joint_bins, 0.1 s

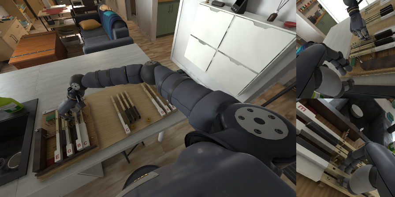R joints 77 7 -91 68 98 -47 -32, 555 125 984, 3 3 -100, 9 99 4, 8, tips 15 36 124, 24 58 126, 6 58 125, -10 43 56, -22 42 51. L joints 73 75 -68 70 137 -80 -78, 519 441 1132, 11 -27 -96, -35 89 -29, 14, tips 15 -32 124, 23 -61 125, 6 -61 125, -10 -40 66, -21 -39 59. Torso joints 795. Base. Camera 112 -41 1500, 51 -34 -79, -55 -83 0

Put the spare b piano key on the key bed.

128 128 128 128 128 128 128 31 128 127 128 128 129 128 128 129 128 128 128 128 128 128 128 128 128 128 128 128 128 128 37 128 128 128 128 128 128 128 128 128 128 128 128 128 128 128 128 128 128 128
